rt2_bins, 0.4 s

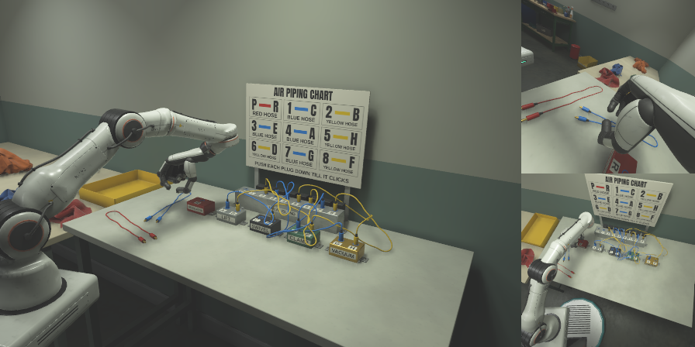R 629 -117 98, -22 22 -95, 9 97 21, 9, tips 24 45 154, 25 89 157, 9 61 105, -14 57 94, -30 55 85. Base. Camera -599 -744 596, 93 22 -30, 24 -97 1

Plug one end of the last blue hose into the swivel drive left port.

0 117 156 101 92 173 162 239 128 128 128 128 128 128 128 128 128 128 128 128 128 128 128 128 128 128
